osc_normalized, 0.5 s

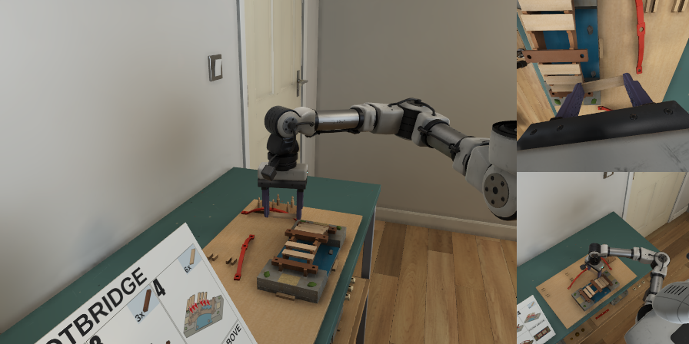R 706 -49 102, 0 0 -100, 98 21 0, 67. Base. Camera 416 765 529, 37 -86 -35, -92 -39 -3

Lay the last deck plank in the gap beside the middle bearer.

[-0.384, 0.356, 0.019, -0.002, -0.004, -0.289, -0.12, 0.000, 0.000, 0.000]
